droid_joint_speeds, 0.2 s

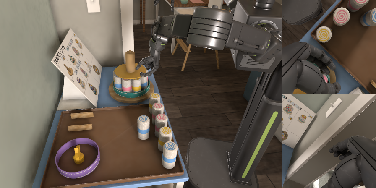R joints 137 71 -110 130 -108 72 -118, 477 -250 1175, 26 0 -97, 97 0 26, 81, tips 13 -10 103, 18 89 104, 3 89 105, -11 90 102, -24 88 86. L joints 121 46 -121 120 84 -72 -89, 505 208 1021, 79 27 -55, 52 18 84, 22, tips 12 -22 104, 20 -56 105, 5 -57 105, -9 -34 55, -18 -32 50. Torso joints 715. Base. Camera 331 941 1447, 19 -79 -59, -97 -23 0

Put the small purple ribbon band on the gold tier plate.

[-0.01, 0.00, 0.00, 0.01, -0.01, 0.00, 0.01, 0.00, 0.000, 0.000, 0.000, 0.000, 0.000, 0.000, 0.000, 0.000, 0.000, 0.000, 0.000, 0.000, 0.000, 0.000, 0.000, 0.12, -0.06, -0.29, -0.70, 0.72, -0.07, 0.31, 0.73, 0.000, 0.000, 0.000, 0.000, 0.000, 0.000, 0.000, 0.000, 0.000, 0.000, 0.000, 0.000, 0.000, 0.000, 0.000, 0.003, 0.000, 0.000, 0.00]
